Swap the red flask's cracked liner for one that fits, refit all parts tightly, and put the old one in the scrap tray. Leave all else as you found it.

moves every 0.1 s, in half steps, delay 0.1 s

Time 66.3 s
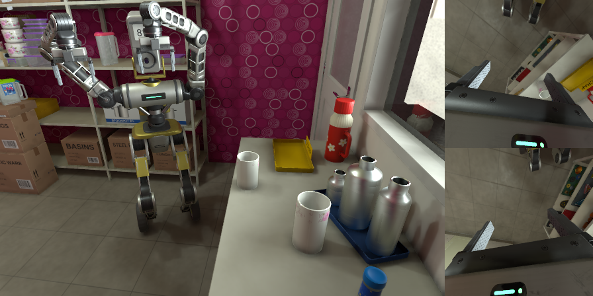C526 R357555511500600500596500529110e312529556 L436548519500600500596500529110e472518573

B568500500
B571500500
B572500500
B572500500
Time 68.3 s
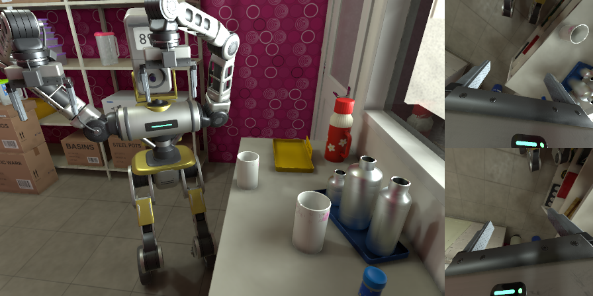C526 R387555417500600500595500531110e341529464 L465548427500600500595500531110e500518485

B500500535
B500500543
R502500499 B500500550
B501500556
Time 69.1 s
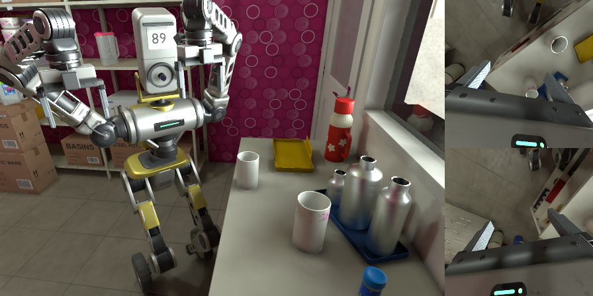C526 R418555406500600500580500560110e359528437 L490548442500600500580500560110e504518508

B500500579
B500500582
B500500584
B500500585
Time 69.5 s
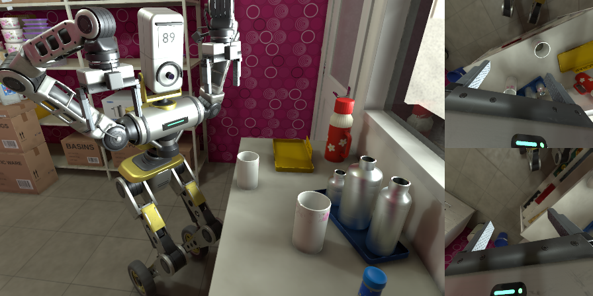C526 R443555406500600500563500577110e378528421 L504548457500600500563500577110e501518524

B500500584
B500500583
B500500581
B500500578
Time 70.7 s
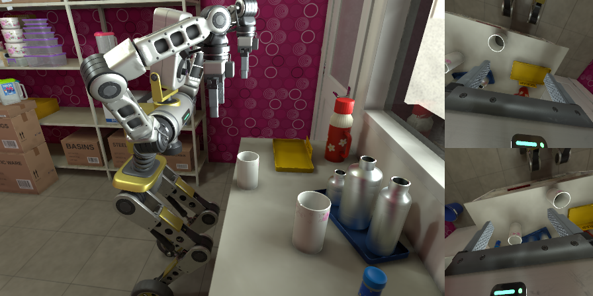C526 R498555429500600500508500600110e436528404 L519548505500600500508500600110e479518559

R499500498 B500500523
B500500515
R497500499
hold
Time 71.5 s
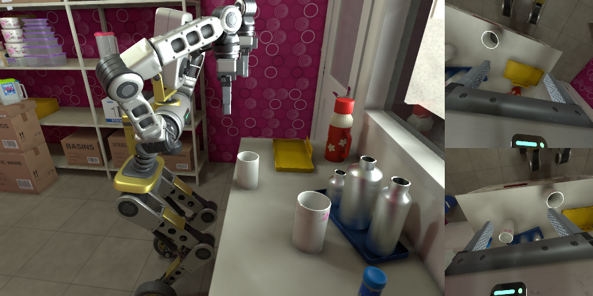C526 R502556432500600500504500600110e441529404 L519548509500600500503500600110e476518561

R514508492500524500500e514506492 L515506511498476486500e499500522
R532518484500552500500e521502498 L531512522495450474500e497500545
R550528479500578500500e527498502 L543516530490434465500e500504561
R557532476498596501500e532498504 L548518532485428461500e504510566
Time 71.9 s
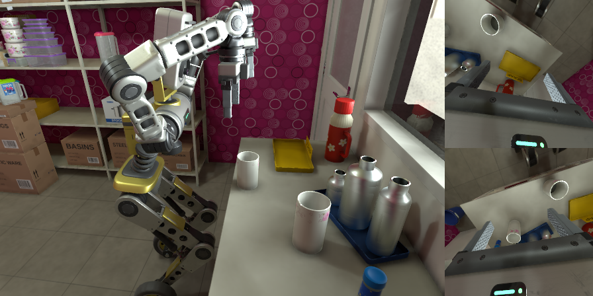C526 R508559429500600500537500593110e445529404 L524550513516599499474505596110e476519569

R558532473500604500500e538502501 L553520532478428459500e509516568
R556532474500606500500e538506497 L555522533473428462500e515524567
R551528476499606498500e537508495 L557526532467430462500e523532569
R550526479499606498500e538510493 L561528531460432463500e518532564
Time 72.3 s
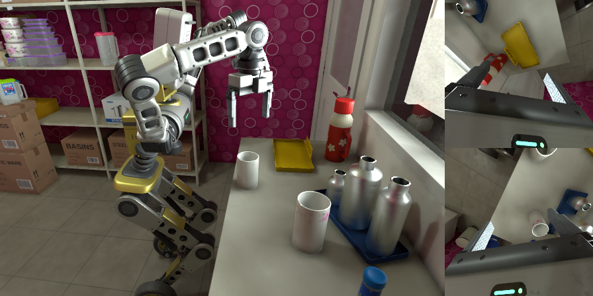C526 R519566423500600500591500541110e453530404 L536555519545589497435535567110e480523583

R546524480500606500500e536510498 L563530532454436463500e516534563
R542524482500606500500e532508499 L566534533448440464500e509534557
R539522484499606498500e532510499 L571540533442446466500
R538520486499606498500e530510498 L574542532437450468500
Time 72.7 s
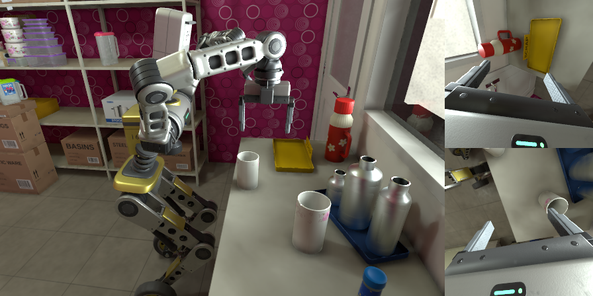C526 R530571419500600500590500456110e460532403 L552563527571569490431572508110e482530596

R534518488500606500500e528506504 L581548531431456471500
R530516489500606500500e525506502 L584554529427462472500
R527512493498606501500e524508501 L586560529425470477500
R523510492500606500500e520506502 L586562524425478482500
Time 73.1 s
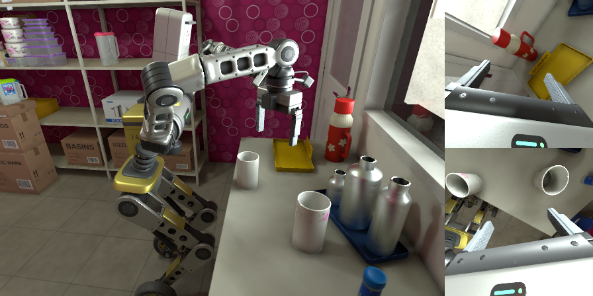C526 R536574417499600500533500406110e466533403 L570575533586547479449572453110e486540605

R522510495499606498500e516506502 L587566522429484487500
R518508497499606498500e515508500 L587568520433490491500
R514506498500606500500e514504503 L586568518437496494500
R511504500500606500500e512504502 L586570518440500497500
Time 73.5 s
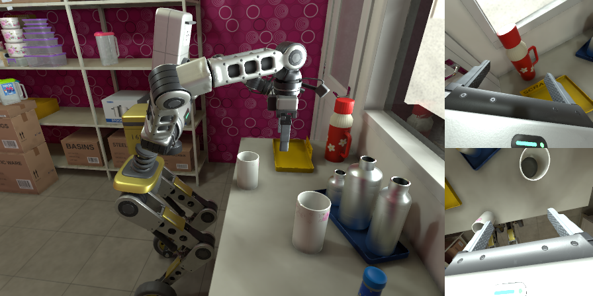C526 R539576416500600500457500410110e469535404 L588590536589530465455543422110e496560612

R508502503498606501500e508500503 L585572516444504502500
R504500505500606500500e507500501 L584572514450508504500
R502498506500606500500e504502500 L579570512457510505500
R499496507500606500500e501500502 L571566509462510507500
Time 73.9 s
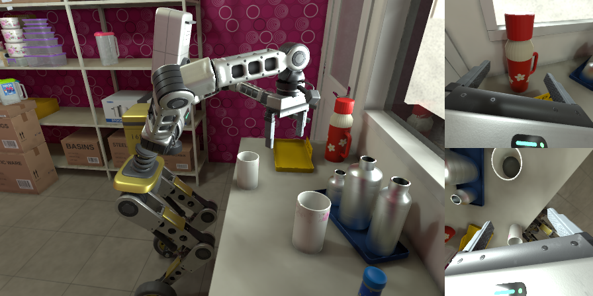C526 R540576417500600500410500457110e471535404 L603604538586520453450515415110e503582612

R495494509500606500500e498500501 L555550507472508505500
R492492512500602500500e495494504 L537532506482504503500
R491492510500586500500e493492505 L519514505490502502500
R493494509500564500500e497498499
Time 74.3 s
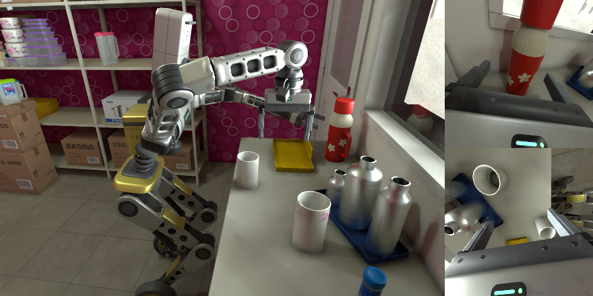C526 R539574419500600500405500533110e470534405 L612612539583516446445500416110e506593608

R495498504500534500500e500504496
R498500501500512500500
hold
hold
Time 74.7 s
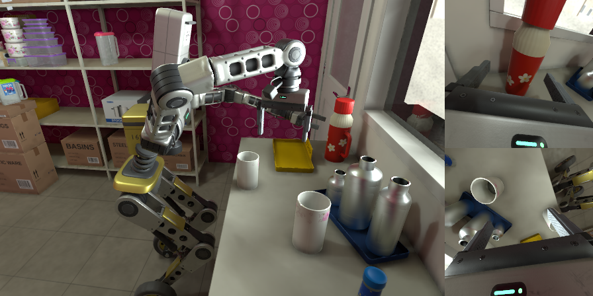C526 R539574420500600500409500542110e470534404 L612612539583516446445500416110e506593608

L511500485
L523502466
L538506447501500497500
L549510442
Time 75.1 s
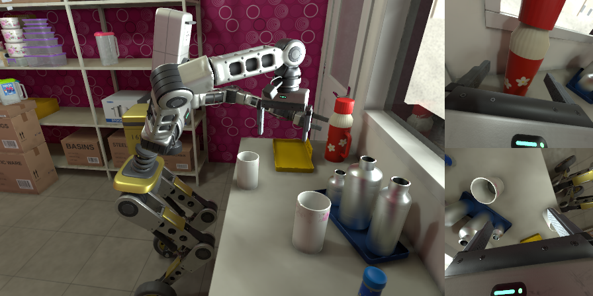C526 R539574420500600500409500542110e470534404 L618613531583515446445501416110e511594601

L560514442
L564514451
L552510465e535482418
L536504478e520482439
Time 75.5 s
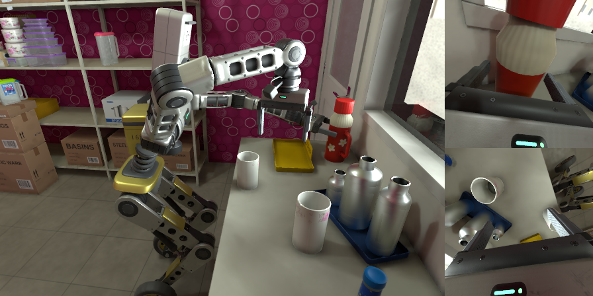C526 R539574420500600500409500542110e470534404 L628615522583515446445500416110e519594584

L524498490
hold
hold
hold
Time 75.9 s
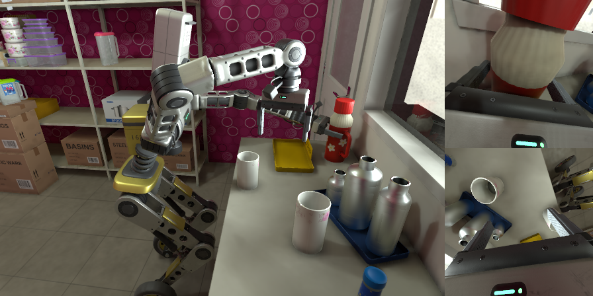C526 R539574420500600500409500542110e470534404 L631615521583515446446501416110e520593579

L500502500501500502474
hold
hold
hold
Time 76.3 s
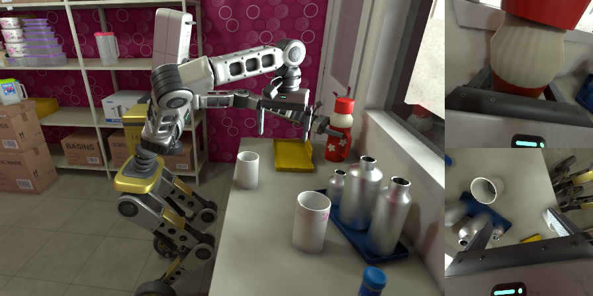C526 R539574420500600500409500542110e470534404 L631615521583516446446501416088e520592579

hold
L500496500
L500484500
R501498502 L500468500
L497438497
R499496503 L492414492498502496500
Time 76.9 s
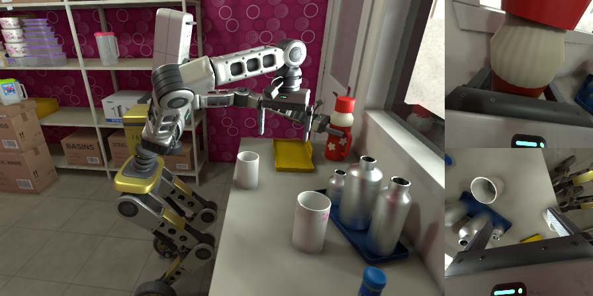C526 R539574420500600500409500542110e470534405 L631610521583516446445500416089e520587579

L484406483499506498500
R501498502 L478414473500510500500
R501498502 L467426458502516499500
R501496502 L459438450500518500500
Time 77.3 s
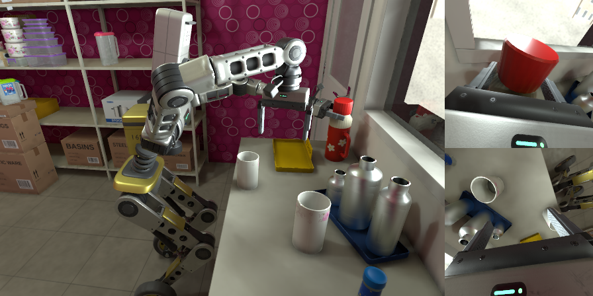C526 R539573420500600500409500542110e470534405 L625590514578515440439501421084e519571579

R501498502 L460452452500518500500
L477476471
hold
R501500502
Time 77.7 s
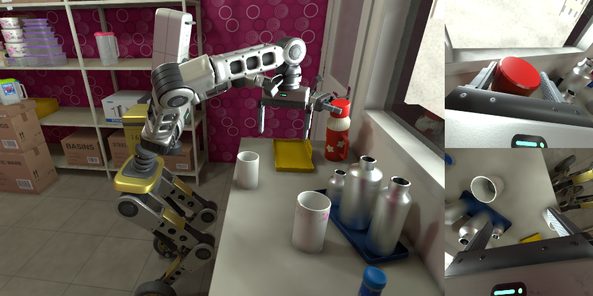C526 R539573421500600500409500542110e470534405 L621585509575515435434500425084e517565578

R500500500 L502500504
L511500515500498500500
L522502527500494500500
L528502536500492500500
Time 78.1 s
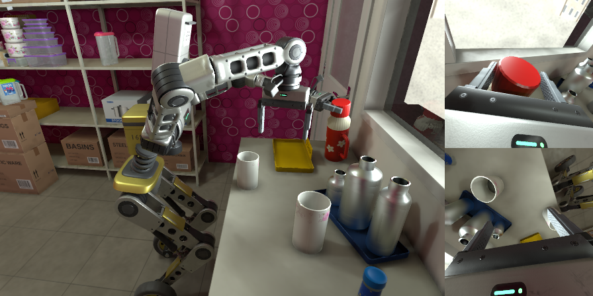C526 R539573421500600500409500542110e470534405 L624585513576515437436500423084e517565577

L528502536500494500500
L526502535500494500500
L521502528500494500500
L516500523500494500500
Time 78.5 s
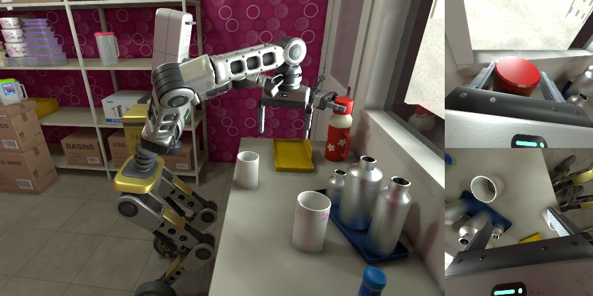C526 R539573421500600500409500542110e470534405 L629586520579515440440500420084e518566575

L511498517
L506498508
L503500503
hold
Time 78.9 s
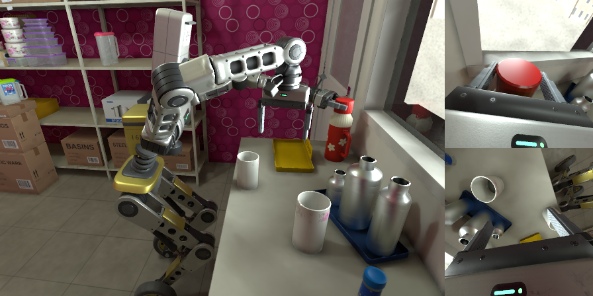C526 R539573421500600500409500542110e470534405 L631585521579515441440500420084e518567574

hold
L500502500501500502526
hold
hold
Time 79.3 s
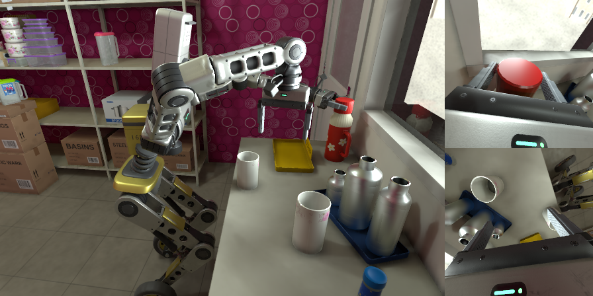C526 R539573421500600500409500542110e470534405 L631586521579516441440500420110e518566573

hold
L500504500499498498500
L503522501500492500500
L503546501501488502500
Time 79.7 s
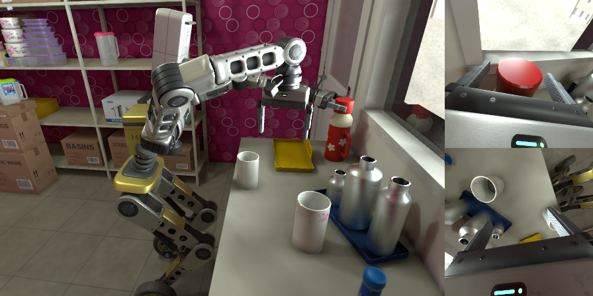C526 R539573421500600500409500542110e470534405 L631587521581516443442500418110e519568575

L502570499500490500500
L500586500
L501594502
L500588500
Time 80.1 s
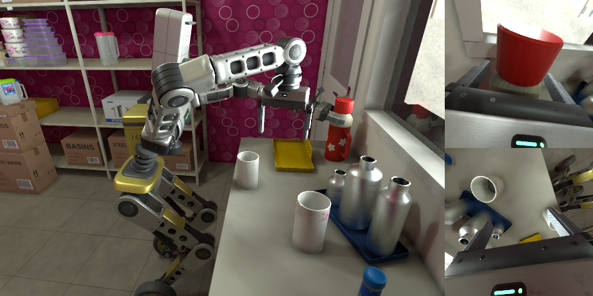C526 R539573421500600500409500542110e470534405 L631604521583516447446500416110e520582579

L498572501
L498550501
L501522502
L500506500
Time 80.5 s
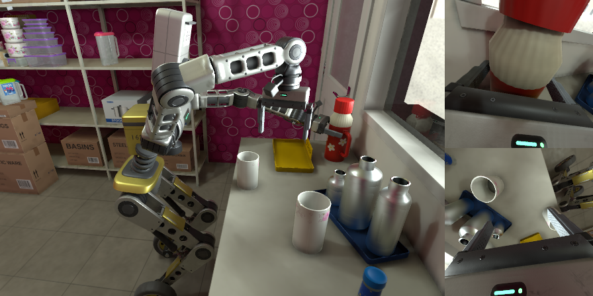C526 R539573421500600500409500542110e470534405 L631615521583515447446500416110e520591579

hold
hold
L500500500500500500460
L500500500500500500460
L500500500500500500460
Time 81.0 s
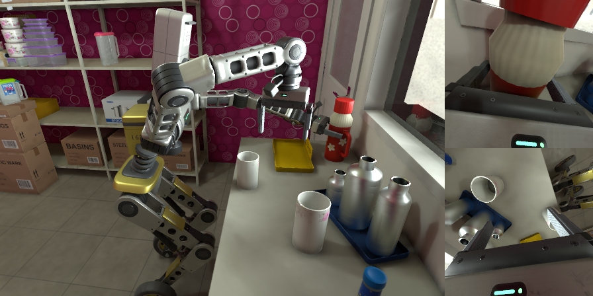C526 R539573421500600500409500542110e470534405 L631615521583515447446500416088e520591579

L499500498501500502490
L499500498498500501490
L499498498498500501490
L500486500
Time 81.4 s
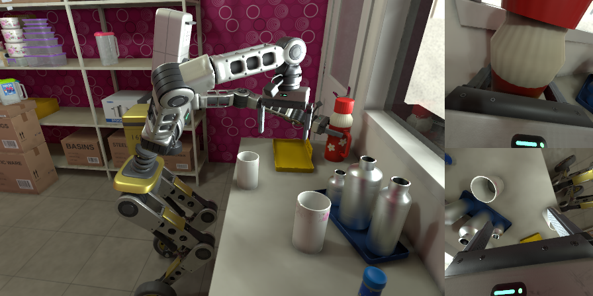C526 R539573421500600500409500542110e470534405 L631615521583516447446500416088e520591579

R501498502 L499468498
L496438495500502500500
L494412492
R498498501 L487402486499506498500
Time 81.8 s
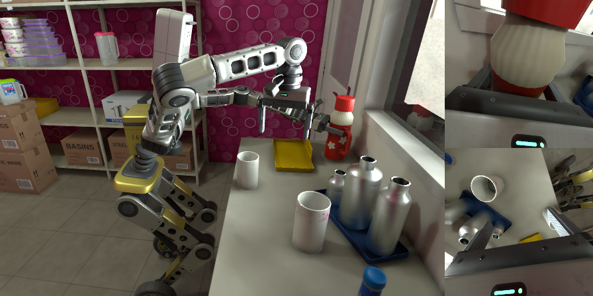C526 R539573421500600500409500542110e470534406 L630608521583517446445500416088e520582579

R499498503 L478406474499510498500
L469410463499514498500e488432497
R498496501 L459420450499518498500e487440495
R499496503 L453432440499522498500e487446490
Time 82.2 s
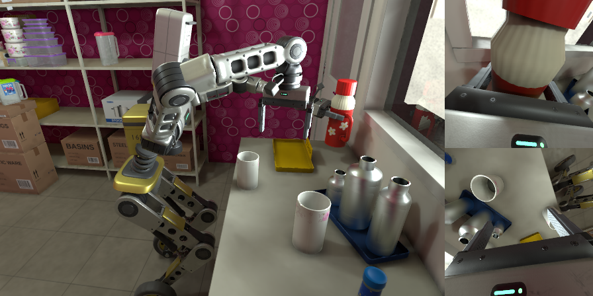C526 R540572421500600500409500542110e471534406 L624589513577517438437500422088e518567578

R499496503 L445442432499524498500e487454490
R500498504 L439458428499526498500e489464489
R500498504 L435466423499528498500
R500496504 L434476421499528498500
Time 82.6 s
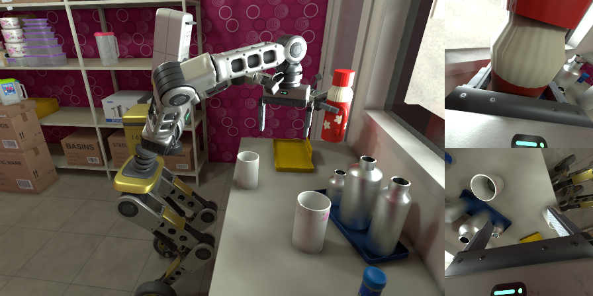C526 R540572422500600500409500542110e471533407 L613581500565516426425500434088e515559576

R499496503 L432484420500528500500
R500496504 L432492422498526501500
R500496504 L432496420497526499500
R501496506 L430504423499526498500
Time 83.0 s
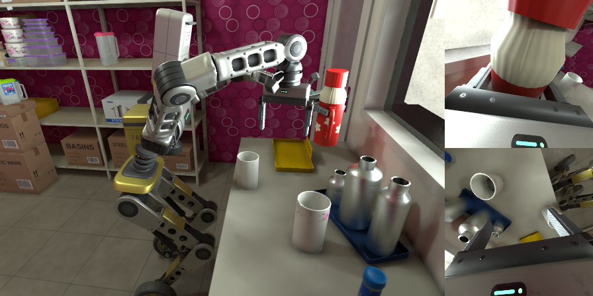C526 R540571423500600500409500542110e471533407 L597579481547516413412500452088e515557572

R502498506e507504497 L431510425500526500500
R501498506e508508494 L431512425500524500500
R500498504e507508495 L432516427500524500500
R501498506e506504498 L430520428498524501500
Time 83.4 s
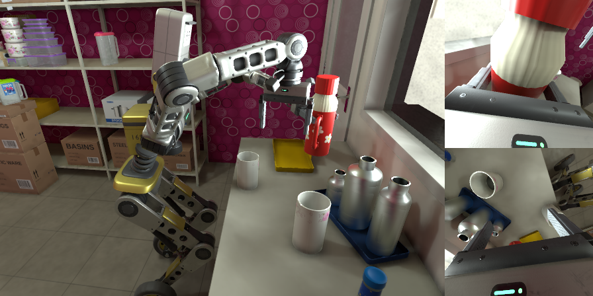C526 R540571424500600500409500542110e473534407 L582583465530516406405500469088e516558567

L433524429498522501500
R500500504 L433528429500520500500
R500500504 L434530430500520500500
R501498506 L434530432498520501500
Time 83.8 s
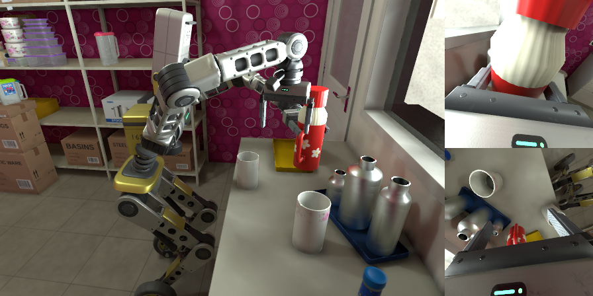C526 R541571425500600500409500542110e473534407 L568589449515516403401500484088e518562559

L436532436498520501500
R500500504 L438532435500520500500e506532458
R500500504 L438534435499520498500e504534453
R500500504 L439536437500518500500
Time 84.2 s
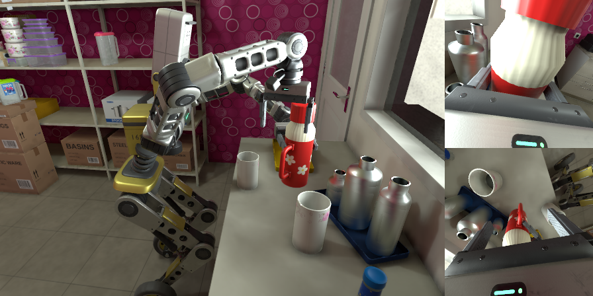C526 R541571426500600500409500542110e474534407 L554597435501516401400500499088e519568550

L440536441500518500500
R499500503 L444536445500516500500
L452540453498514501500
R500500504 L468542470498510501500
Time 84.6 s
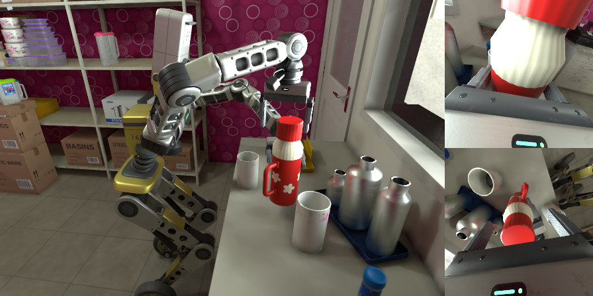C526 R541571426500600500409500542110e474534407 L544605425490516402401500510088e518575539

L485542485500506500500
L496538495
R501500502 L497530499
L499514503
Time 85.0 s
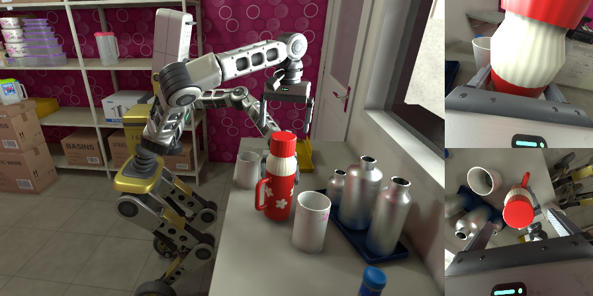C526 R541571427500600500409500542110e474534408 L540615421486516402401500514088e518581536

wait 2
L500498500
hold
R498504501
R499520503
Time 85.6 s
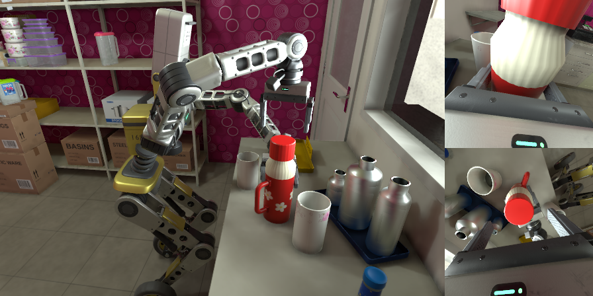C526 R541571427500600500409500542110e474534408 L541615421486515402401500514088e518582536

R501540502
R501566502
R501584502
R498592501e504526474
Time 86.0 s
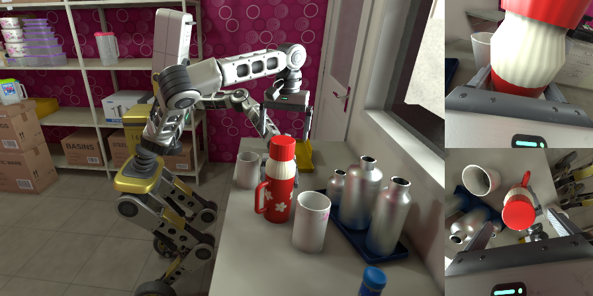C526 R541582427500600500409500542110e473537404 L541615421486515402401500514088e518582536

R498588501e507526475
R500570500e507520482
R500548500e506514489
R498524501
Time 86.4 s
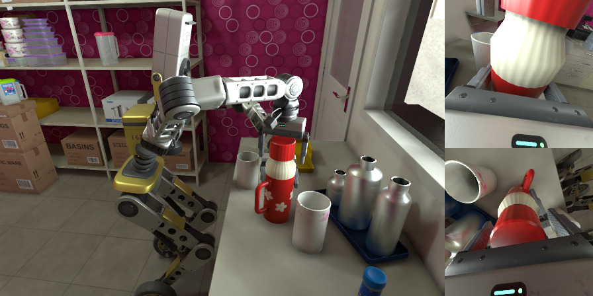C526 R541599427500600500409500542110e475541400 L541615421486515402401500514088e518581536

hold
hold
hold
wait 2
R500500500500500500460
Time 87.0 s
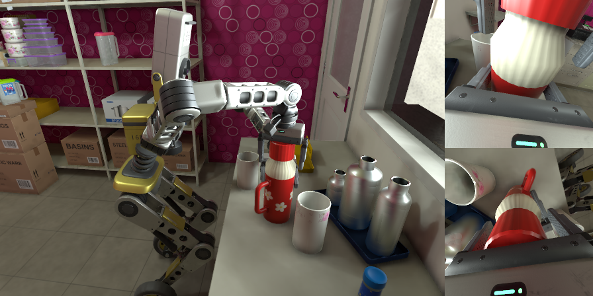C526 R541600427500600500409500542110e474542400 L541615421486515402401500514088e518582536

R500500500500500500460
R500500500500500500460
R500500500500500500490
R500500500500500500490
R500500500500500500490
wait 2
R498500501500492500500
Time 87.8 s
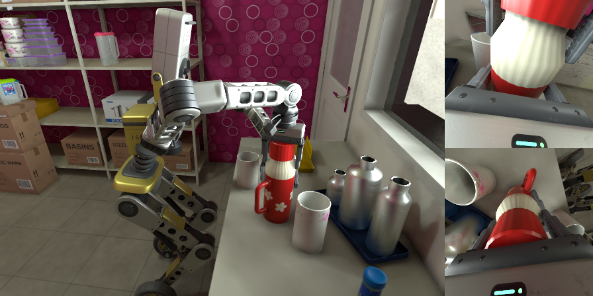C526 R541600427500600500409500542087e475542400 L540615421486515402401500514088e518582536

R498500501500476500500
R499500503499446503500
R499500503499412503500
R496500502501390502500e506524484
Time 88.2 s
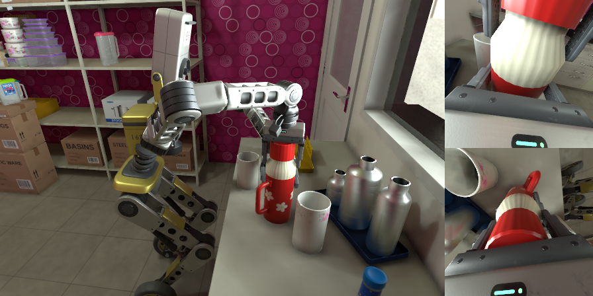C526 R542600427500600500400500500087e475543399 L541615421488515402401500512088e518582537

R496500502501382502500
R498500501500384500500
R498500501498388501500e506520489
R498500501498390501500
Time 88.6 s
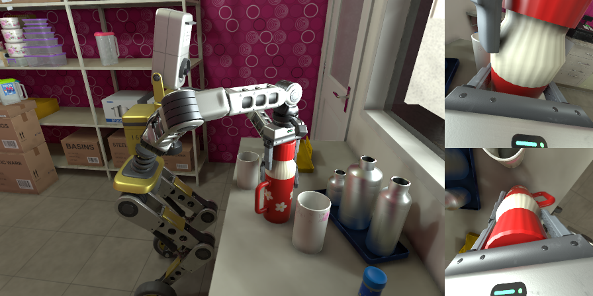C526 R542600427500600500433500426087e476548396 L541615422486515402401500514088e518582536

R498500501498390501500
R497500499498388501500e508518492
R497500499498388501500
R497500499498390501500
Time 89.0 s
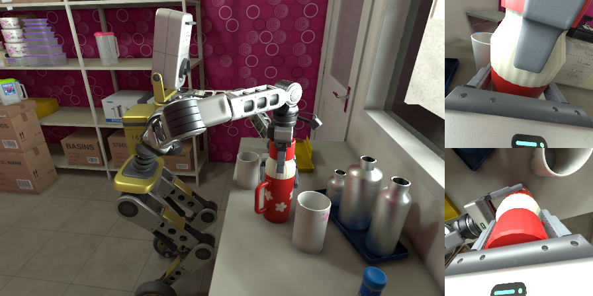C526 R541600427500600500507500400087e477551394 L540615421486515402401500514088e518582536

R498500501498390501500
R500500500498390501500e508516494
R499500498498390501500
R499500498500388500500
